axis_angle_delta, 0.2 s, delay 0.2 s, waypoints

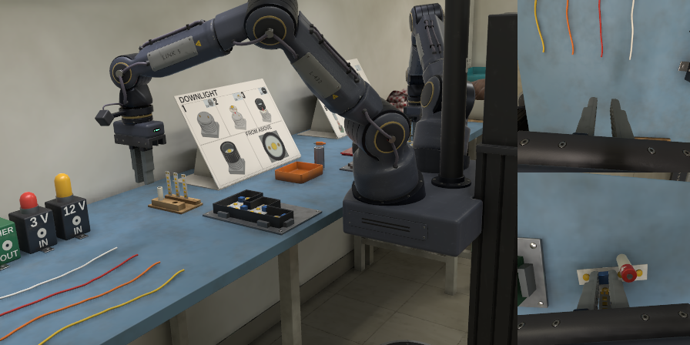R 335 -645 18, 0 0 -100, -15 99 0, 13. L 436 527 162, -1 0 -100, 100 -1 -1, 18. Base. Camera -488 1276 486, 61 -75 -27, -78 -62 -6

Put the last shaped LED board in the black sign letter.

right position: -0.1 0.2 0.1; rotation: -0.49 -0.87 -0.02 0.1; gripper: 0.7
left position: 0.0 0.0 0.0; rotation: 0.20 -0.05 0.98 0.7
base: 0.0 0.1 0.0
